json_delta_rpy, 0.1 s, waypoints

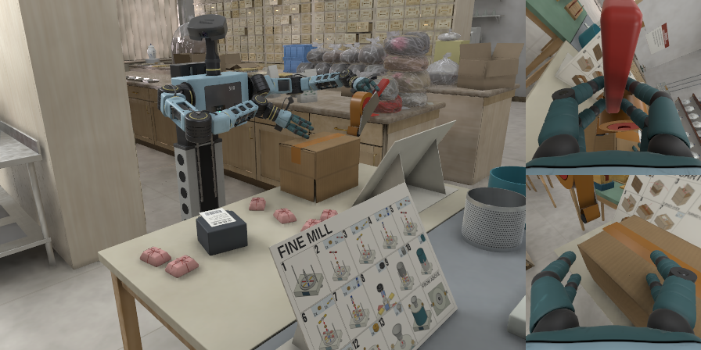R 452 148 1018, 65 61 -45, 70 -71 5, 99, tips 19 -58 131, 19 58 132, -19 58 131, -19 -58 131. L 547 478 1127, 90 -37 -22, -1 -54 84, 15, tips 18 16 131, 19 -15 130, -19 -16 130, -19 15 130. Base. Camera 1529 -1102 1396, -69 64 -33, 69 73 -3

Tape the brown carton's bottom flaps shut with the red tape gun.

{"right": {"position": {"x": -0.5, "y": 3.7, "z": -7.5}, "rotation": {"roll": 1.3, "pitch": 2.3, "yaw": 0.2}, "thumb": {"thumb_x": 0.0, "thumb_y": -0.2, "thumb_z": 0.0}, "index": {"index_x": 0.0, "index_y": 0.3, "index_z": -0.1}, "middle": {"middle_x": 0.0, "middle_y": -27.7, "middle_z": 2.4}, "ring": {"ring_x": 0.0, "ring_y": -0.1, "ring_z": -0.1}}, "left": {"position": {"x": 2.1, "y": -51.4, "z": -8.1}, "rotation": {"roll": -6.7, "pitch": 0.0, "yaw": -1.2}, "grip": 0.00, "thumb": {"thumb_x": 0.7, "thumb_y": -26.2, "thumb_z": -13.2}, "index": {"index_x": 0.0, "index_y": 39.0, "index_z": -27.0}, "middle": {"middle_x": 0.0, "middle_y": 39.8, "middle_z": -27.9}, "ring": {"ring_x": 0.0, "ring_y": -40.6, "ring_z": -29.6}}, "base": {"forward": 0.2, "left": -0.1, "turn_left": 0.0}}
